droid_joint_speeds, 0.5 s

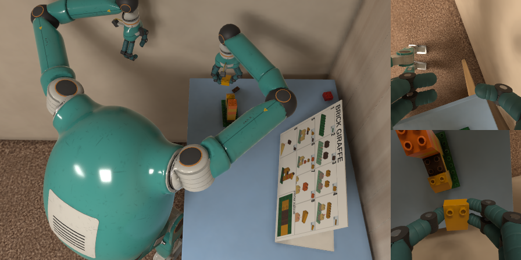R joints 111 51 -71 91 93 -93 -44, 542 -94 133, 0 0 -100, -32 95 0, 25, tips 0 -21 145, 12 22 146, -12 22 146. L joints 102 80 -53 117 -76 101 67, 441 238 201, -1 0 -100, 100 6 -1, 45, tips 0 32 129, 12 -30 130, -12 -30 130. Torso joints 387. Base. Camera -273 -475 1253, 43 28 -86, 52 -85 -2

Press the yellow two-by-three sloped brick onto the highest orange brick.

[0.03, 0.19, 0.02, 0.25, 0.08, -0.02, 1.37, 0.92, 0.000, 0.000, 0.000, 0.000, 0.000, 0.000, 0.000, 0.000, 0.000, 0.01, 0.00, 0.00, 0.00, 0.01, 0.01, 0.00, 0.64, 0.000, 0.000, 0.000, 0.000, 0.000, 0.000, 0.000, 0.000, 0.000, -0.003, 0.000, 0.000, 0.000]
